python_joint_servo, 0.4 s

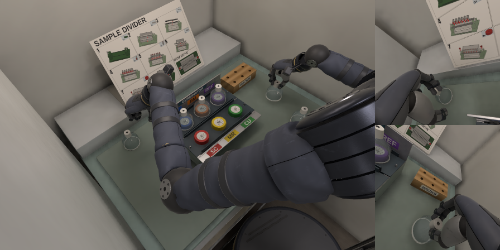R joints 8 18 -22 99 6 -65 23, 521 -181 109, 0 0 -100, 100 5 0, 16, tips 16 30 124, 24 61 125, 6 62 125, -10 40 59, -21 40 54. L joints 28 33 -28 83 8 -78 63, 602 367 159, 0 0 -100, -74 -67 0, 36, tips 15 -21 124, 24 -72 126, 6 -72 125, -10 -40 65, -21 -39 59. Torso joints 883. Base. Camera 18 456 836, 55 -24 -80, -48 -88 -6
right.servo_j([0.135, 0.313, -0.380, 1.730, 0.107, -1.129, 0.396])
right.gripper.move(0.016)
right.move_thumb(0.016, 0.030, 0.124)
right.move_index(0.024, 0.061, 0.125)
right.move_middle(0.006, 0.062, 0.125)
right.move_ring(-0.010, 0.040, 0.059)
right.move_little(-0.021, 0.040, 0.054)
left.servo_j([0.484, 0.572, -0.487, 1.443, 0.131, -1.353, 1.105])
left.gripper.move(0.036)
left.move_thumb(0.015, -0.021, 0.124)
left.move_index(0.024, -0.072, 0.126)
left.move_middle(0.006, -0.072, 0.125)
left.move_ring(-0.010, -0.040, 0.065)
left.move_little(-0.021, -0.039, 0.059)
torso.move(0.883)
base.move(0.000, 0.000, 0.000)

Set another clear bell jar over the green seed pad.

right.servo_j([0.205, 0.226, -0.453, 1.857, 0.052, -1.334, 0.410])
right.gripper.move(0.002)
right.move_thumb(0.016, 0.043, 0.120)
right.move_index(0.023, 0.055, 0.123)
right.move_middle(0.006, 0.055, 0.123)
right.move_ring(-0.010, 0.041, 0.057)
right.move_little(-0.021, 0.041, 0.052)
left.servo_j([0.535, 0.580, -0.462, 1.162, 0.173, -1.114, 1.008])
left.move_index(0.024, -0.073, 0.126)
left.move_little(-0.021, -0.040, 0.059)
